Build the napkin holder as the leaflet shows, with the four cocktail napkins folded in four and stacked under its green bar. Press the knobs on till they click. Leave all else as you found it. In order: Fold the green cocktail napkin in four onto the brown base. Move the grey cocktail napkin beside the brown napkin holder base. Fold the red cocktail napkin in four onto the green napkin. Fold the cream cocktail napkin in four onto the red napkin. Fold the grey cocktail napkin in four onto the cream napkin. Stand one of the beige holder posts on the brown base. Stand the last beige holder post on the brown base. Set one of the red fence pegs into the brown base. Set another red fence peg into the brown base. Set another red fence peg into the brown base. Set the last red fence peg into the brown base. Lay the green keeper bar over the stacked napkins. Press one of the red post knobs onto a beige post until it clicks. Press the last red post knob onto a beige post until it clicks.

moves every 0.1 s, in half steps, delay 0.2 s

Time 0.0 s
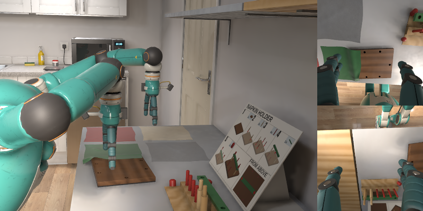C513 R466592489499600500482500598126t500425646i512574647m488574647e444548419 L493589588500600499517499402126t500575645i512426647m488426647e441543640

hold
B500501500
B500504500
B500508500
B500513500
B500517500
B500521500
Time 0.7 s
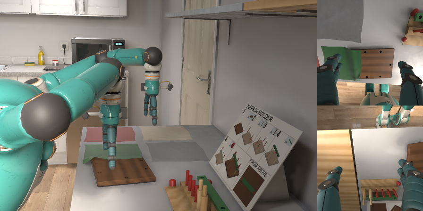C513 R465592490499600500482500598126t500425646i512574647m488574647e443548420 L493589590500600500517500401126t500575645i512426647m488426647e441543642

B500524500
B500527500
B500530500
B500533500
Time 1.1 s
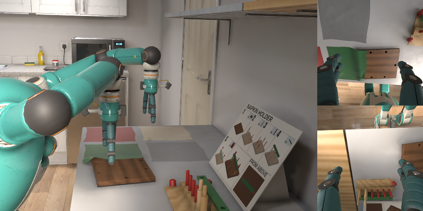C513 R464592500499600500482500598126t500425646i512574647m488574647e441548432 L491589600500600500517499401126t500575645i512426647m488426647e439543653

B500535500
B500536500
B500537500
B500538499
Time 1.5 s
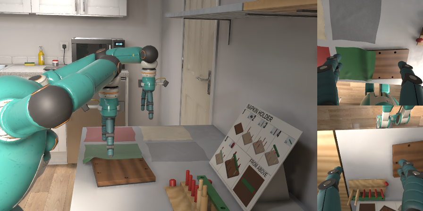C513 R461592515499600500482500598126t500425646i512574647m488574647e439548446 L488589614501600500517499401126t500575645i512426647m488426647e436543668

B500539499
B500538500
B500537500
B500536500
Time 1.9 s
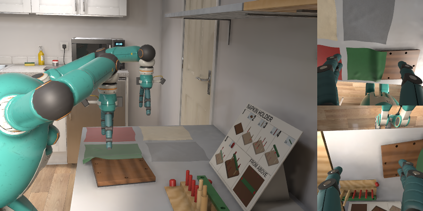C513 R458592529499600500482500598126t500425646i512574647m488574647e436548459 L486589628501600499517499401126t500575645i512426647m488426647e434543680

B500535500
B500533500
B500530500
B500527500
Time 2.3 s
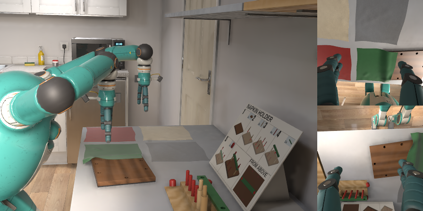C513 R456592544499600500482500598126t500425646i512574647m488574647e434548474 L483589644501600499517499401126t500575645i512426647m488426647e431543696

B500523500
B500520500
B500517500
B500513500
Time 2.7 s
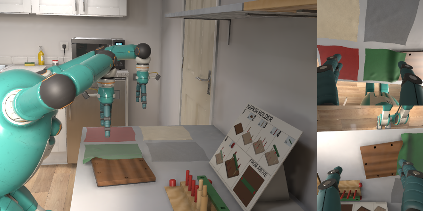C513 R453592557500600500482500598126t500425646i512574647m488574647e431548488 L481589657501600499517499401126t500575645i512426647m488426647e429543709

B500508500
B500504500
hold
hold
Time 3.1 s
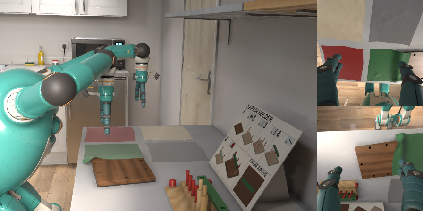C513 R453592562500600500482500598126t500425646i512574647m488574647e430548492 L480589662501600499517499401126t500575645i512426647m488426647e428543713

hold
hold
R491510528t500505500i500495500m500495500 L496512487t500495500i500505500m500505500
R482520553t500512500i500488500m500488500 L494522473t500488500i500512500m500512500
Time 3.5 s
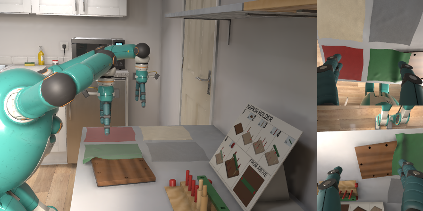C513 R453592562499600500482500598126t500425646i512574647m488574647e430548492 L480589661501600499517499401126t500575645i512426647m488426647e428543713

R478524565500502500500t500511500i500489500m500489500 L493528469500502500500t500488500i500512500m500512500
R478524565t500509499i500490499m500490499 L493528469t500490500i500511500m500511500
R478524565t500507499i500490499m500490499 L491528469t500493500i500511500m500511500
R479522563502502499500t500506500i500489500m500489500 L493526469t500495500i500511500m500511500
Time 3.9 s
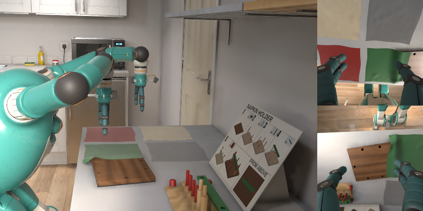C513 R448597575500600500483500599106t500438646i512560647m488560647e441548501 L478595655501600500516500401105t500562646i512440647m488440647e430544711

R479522563t500506500i500488500m500488500e542494558 L493526469500502500500t500495500i500511500m500511500
R479524563t500507500i500487500m500487500 L493526469t500494500i500511500m500511500
R479524563500502500500t500508500i500488500m500488500 L493526469500502500500t500492500i500511500m500511500
R479524563t500508500i500488500m500488500 L493526469t500491500i500511500m500511500
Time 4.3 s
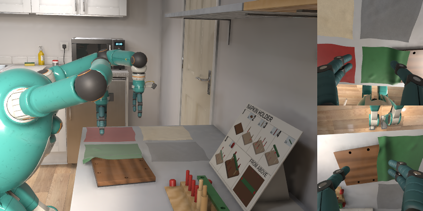C513 R444602588500600500484500599083t500446645i512546647m488546647e451547514 L477600649501600500515500401084t500555646i512453647m488453647e433546708

R479522564t500509500i500495500m500495500 L492528467t500491500i500505500m500505500
R478522565t500509500i500495500m500495500 L491528469500502500500t500491500i500505500m500505500
R477524563502502501500t500509500e524502574 L491526469t500492500i500504500m500504500
R479524563t500499500i500499500m500499500 L493526469t500491500
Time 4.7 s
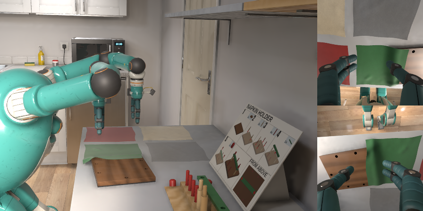C513 R440606600500600499485501599065t500455646i512537647m488537647e458548526 L475605642500600500515500401066t500545646i512462647m488462647e435548705

R482524558502502499500t500510499i500491499m500491499 L491528469t500491499i500509499m500509499
R482526553t500504500i500499500m500499500 L490530472500502500500t500498500i500501500m500501500
R485530542t500505500 L488532474t500499500i500499500m500499500
R489534533 L487534477
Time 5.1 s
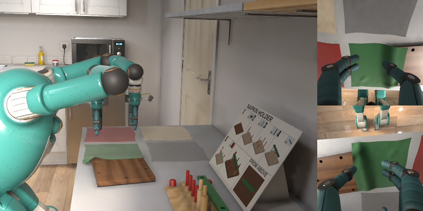C513 R436611613500600500486500599051t500463645i512531646m488531646e463549542 L473611636500600500514500401049t500535646i512468647m488468647e438550701

R491536526 L485536477e508508485
R493536519 L484536480
R494536516e503514524 L485536484
R494534514500500500500 L485534486
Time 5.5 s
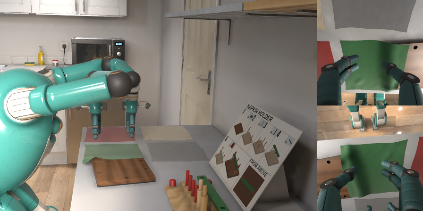C513 R433619620500600500486500599051t500465645i512533647m488533647e465553552 L470619631500600500513500401052t500535646i512466647m488466647e440553698

R497530509 L488532489
R497528505 L494528493
R499524502 L497524497
R498522501 L500522500
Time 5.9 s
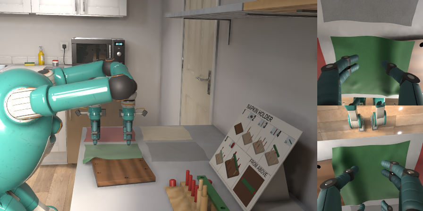C513 R432627623500600500487500599051t500465645i512534647m488534647e466557557 L468627628500600500513500401052t500535646i512466647m488466647e441557696

R500522500 L500522500
R500522500 L500522500
R500522500 L500522500
R500520500 L500520500
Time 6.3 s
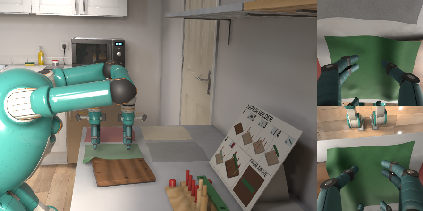C513 R432631623500600500486500599051t500465645i512534647m488534647e467561558 L467631628500600500513500401052t500535646i512466647m488466647e442559696

R500512500 L500512500
hold
L500500500
hold
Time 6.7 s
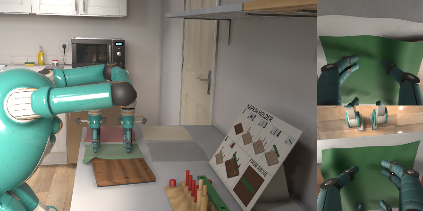C513 R432634623500600500486500599051t500465645i512534647m488534647e467562558 L467634628500600500513500401052t500535646i512466647m488466647e442561696

hold
R500506500 L500506500
R500512500 L500512500
R500516500 L500516500
R502514499 L500514500
R500512500 L500512500
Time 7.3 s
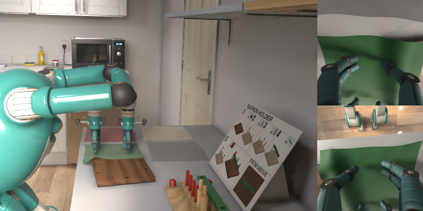C513 R432636623500600500487500599051t500465645i512534647m488534647e467564558 L467636628500600500513500401052t500535646i512466647m488466647e442562696

R500508500 L500508500
R500506500 L501508502
R500506500 L501510502
hold
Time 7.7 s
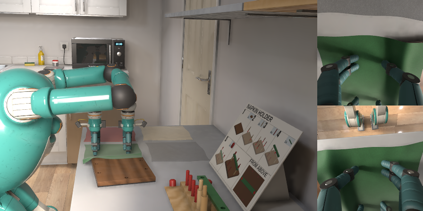C513 R432638623500600500487500599051t500465645i512534647m488534647e467565558 L467638628501600500513500401052t500535646i512466647m488466647e443563696

hold
Rt500504500i500496500m500496500 L501508502t500495500i500504500m500504500
R502504499t500505500i500495500m500495500 L501504502i500505500m500505500
Rt500505500m500495500 Lt500495500
Rt500505500i500495500m500495500 Lt500494500i500505500m500505500
R500504500t500505500i500495500m500495500 Lt500494500i500505500m500505500
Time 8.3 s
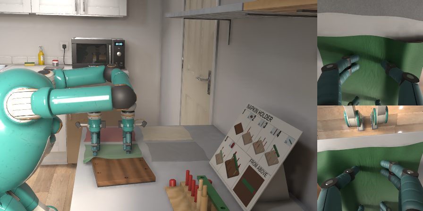C513 R432638623500600500487500599047t500467645i512531646m488531647e467565558 L468637628500600500513500401047t500533646i512468647m488468647e443563696

Rt500505500i500495500m500495500 Lt500494500i500505500m500505500
Rt500505500i500495500m500495500 Lt500494500i500505500m500505500
Rt500505500i500495500m500495500 Lt500494500i500505500m500505500
Rt500505500i500495500m500495500 Lt500494500i500505500m500505500
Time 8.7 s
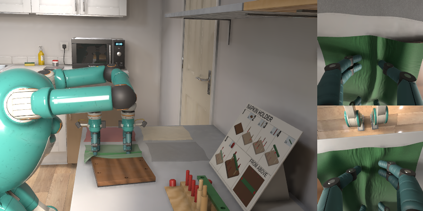C513 R432638623500600500487500599037t500472645i512526646m488526647e467565558 L468637628501600499513499401036t500527646i512473647m488473647e443563696

Rt500505500i500495500m500495500 Lt500494500i500505500m500505500
Rt500505500i500496500m500495500 Lt500495500i500505500m500505500
Rt500505500i500496500m500495500 Lt500495500i500505500m500505500
Rt500504500i500496500m500495500 Lt500495500i500505500m500505500
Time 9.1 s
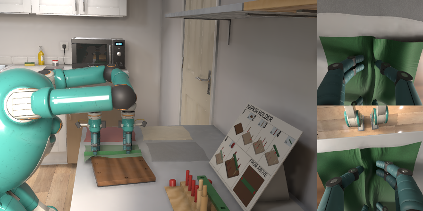C513 R432638623500600500487500599026t500477645i512521646m488520646e467565559 L468637628501600499513499401024t500520646i512479647m488479647e443563696

Rt500504500i500496500m500495500 Lt500495500i500505500m500505500
Rt500504500i500496500m500495500 Lt500495500i500505500m500505500
Rt500504500i500496500m500495500 Lt500495500i500505500m500505500
Rt500504500i500496500m500495500 Lt500495500i500505500m500505500
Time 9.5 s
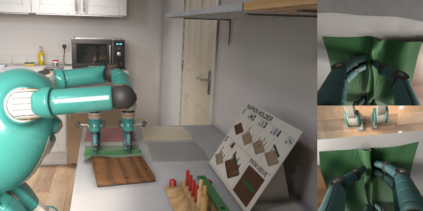C513 R432638623500600500487500599016t500482645i512516646m488515646e467565559 L468637628501600499513499401012t500514645i512485647m488485647e443563696

Rt500504500i500496500m500495500 Lt500495500i500505500m500505500
Rt500504500i500496500m500495500 Lt500495500i500505500m500505500
Rt500504500i500496500m500495500 Lt500495500i500505500m500505500
Rt500504500i500496500m500495500 Lt500500499i500506500m500506500
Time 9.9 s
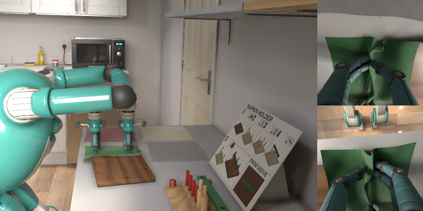C513 R432638623500600500487500599005t500488645i512511646m488508646e467565559 L468637628501600499513499401001t500508646i512491647m488490647e443563696

Rt500504500i500496500m500495500 Lt500500499i500506499m500502499
Rt500504500i500496500m500495500 Li500507499
Rt500502500i500495500 Lt500482492i500512494m500513494
Rt500499500i500495500m500499500 Lt500469482i500522487m500524488
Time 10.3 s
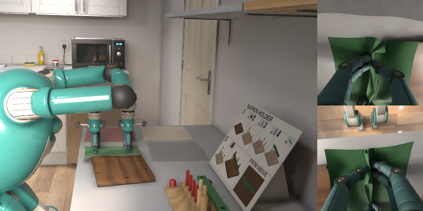C513 R432638623500600500486500599000t500491645i512507646m488505647e467565559 L468637628500600500513500401000t500509646i512495647m488492647e443563696

Ri500494499 Lt500462472i500529481m500530482
Rt500513494i500491495m500489495 Li500529481
Rt500527485i500481489m500478488 Lt500464473
Rt500537474i500473482m500470481
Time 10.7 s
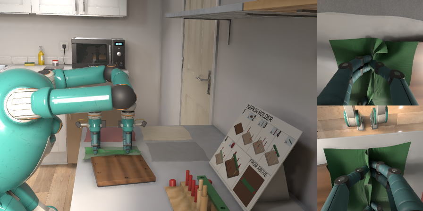C513 R432638623501600500487500599000t500489646i512504647m488504647e467565558 L467638628500600500513500401000t500507645i512495647m488495646e443563696

Rt500536474i500472482m500470480
hold
hold
hold
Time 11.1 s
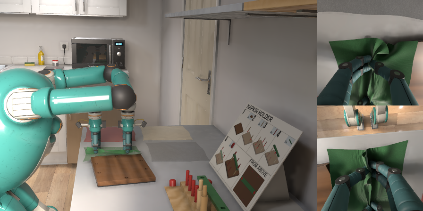C513 R433638623501600500486500599000t500493644i512503646m488503647e467565558 L467638628500600500513500401000t500507645i512495646m488495646e443563696

R498498499 L502498501
R496494499 L502492501
R496490499 L504488501
R496486499 L504486501
R496480499 L504480501
R496478499 L504476501
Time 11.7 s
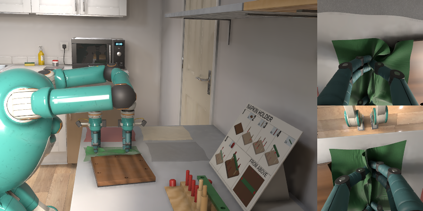C513 R433637623501600500487500599000t500493644i512503646m488503647e467565558 L467636628500600500513500401000t500507645i512496646m488495646e442562696

R496476499 L504474501
R496474499 L504474501
R498474499 L504472501
R498476499 L504474501
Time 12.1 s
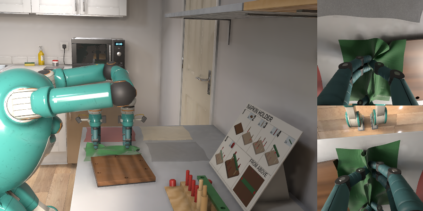C513 R433632623501600500486500599000t500493644i512503646m488503647e467562558 L467631628500600500513500401000t500507645i512496646m488495646e442560696

R496484499 L504484501
hold
hold
hold
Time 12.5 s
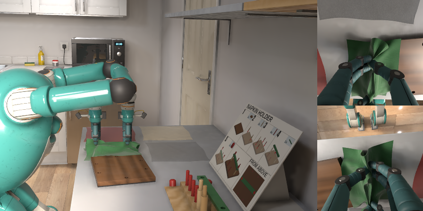C513 R433628623501600500487500599000t500493644i512503646m488503647e467559557 L467628628500600500513500401000t500507645i512496646m488495646e442558696

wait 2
R498484499e498482499 L504482501
R498468499 L502464501
R498460501 L502458501
R498460501 L502458501
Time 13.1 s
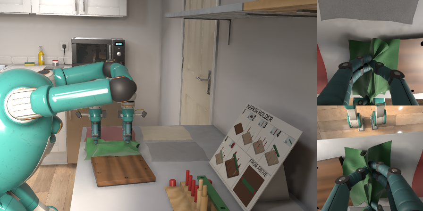C513 R433626623500600500486500599000t500493644i512503646m488503647e466558557 L467625628500600500513500401000t500507645i512496646m488495646e441557696

R500458500 L502458499e493470498
R500458500 L500458500
R498460501 L502458499
R498464501 L500462500
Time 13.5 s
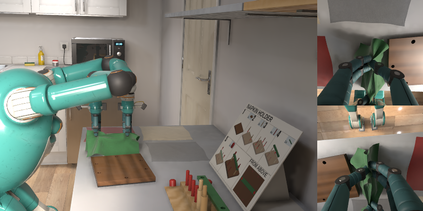C513 R433616623500600500486500599000t500493644i512503646m488503646e465551556 L467615628500600500513500401000t500507645i512496646m488496646e440551696

R500476500 L502476501
L502490501
hold
hold
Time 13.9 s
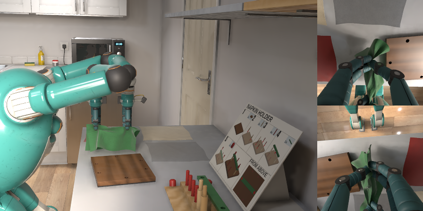C513 R433611623500600500486500599000t500493644i512503646m488503646e464549555 L467610628500600500513500401000t500507645i512496646m488496646e439549696

hold
hold
hold
hold
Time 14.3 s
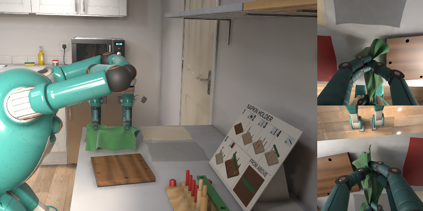C513 R433611623500600500486500599000t500493644i512503646m488503646e464549555 L467610628500600500513500401000t500507645i512496646m488496646e439548696

hold
hold
hold
hold
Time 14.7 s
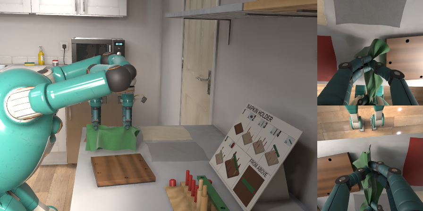C513 R433611623500600500486500599000t500493644i512503646m488503646e464549555 L467610628500600500513500401000t500507645i512496646m488496646e439548696

L500500500
hold
hold
hold
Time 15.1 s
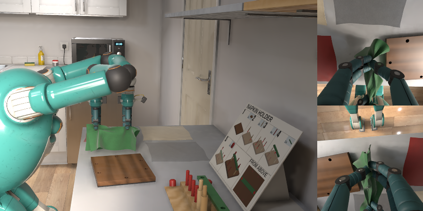C513 R433611623500600500486500599000t500493644i512503646m488503646e464549555 L467610628500600500513500401000t500507645i512496646m488496646e439548696

hold
hold
hold
hold
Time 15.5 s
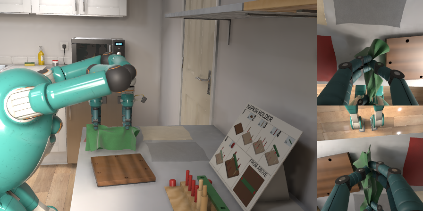C513 R433611623500600500486500599000t500493644i512503646m488503646e464549555 L467610628500600500513500401000t500507645i512496646m488496646e439548696

R498506509496500499500 L501506510496500501500
R496514520491500498500 L497514520492500500500
R495518526489500499500 L497518526489500499500
R495516525489500499500 L497516526489500497500
R494516523489500499500 L497516524489500497500
